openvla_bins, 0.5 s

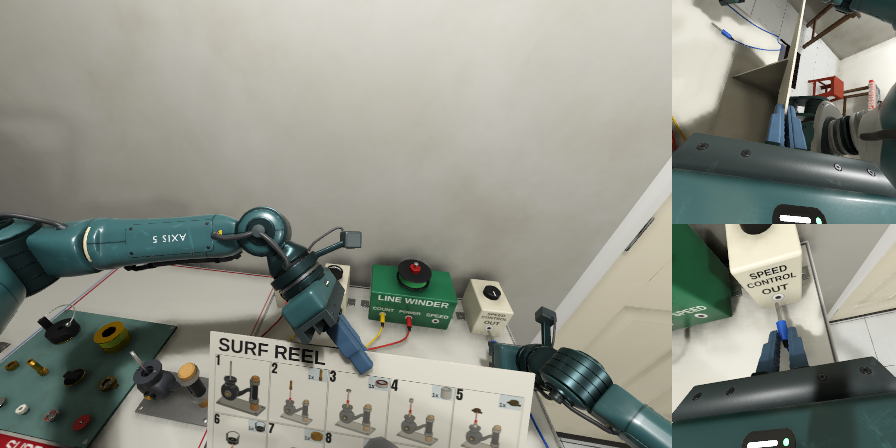R 360 280 566, 9 29 95, 99 9 -12, 13. L 34 176 337, 61 80 -1, -12 7 -99, 3. Base. Camera 591, 0 -83 -56

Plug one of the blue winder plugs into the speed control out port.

131 122 138 128 128 128 1 128 128 128 128 128 128 0 128 128 128
